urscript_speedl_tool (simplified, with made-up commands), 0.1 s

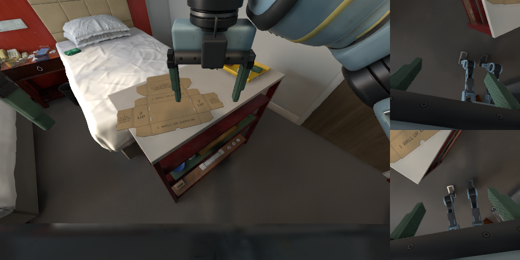R 25 172 231, 0 100 0, 100 0 0, 110. L -327 175 158, 0 100 0, 100 0 0, 110. Base. Head 0 52. Camera 1273, 0 78 62, 100 0 0

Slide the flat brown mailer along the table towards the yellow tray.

right: speedl(in_tool([0.000, 0.000, 0.000, 0.00, 0.00, 0.00]), a=5)
right: rq_move(0)
left: speedl(in_tool([0.000, 0.000, 0.000, 0.00, 0.00, 0.00]), a=5)
left: rq_move(0)
set_base([0.064, -0.156, 0.30])
set_head([0.00, 0.00])
